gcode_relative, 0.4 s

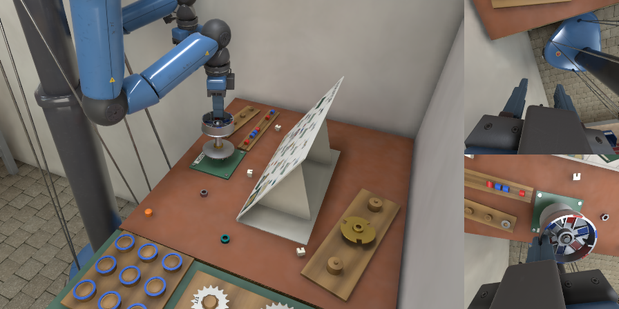R 303 -97 147, 2 0 -100, -23 -97 0, 5. L 251 180 175, 1 0 -100, -86 -50 -1, 49. Base. Camera 170 -992 704, 15 77 -62, 98 -18 1

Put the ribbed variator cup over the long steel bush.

T1 G91 G1 X0.9 Y0.4 Z-17.2 A-0.3 B0.2 C0.0 S0.0
